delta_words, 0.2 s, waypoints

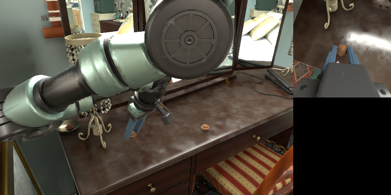R -55 405 574, -30 91 29, 69 0 73, 27. Camera 1230, -1 44 90, 100 2 0

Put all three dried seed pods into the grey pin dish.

R left 43 up 2 near 31 cw 2 close 6
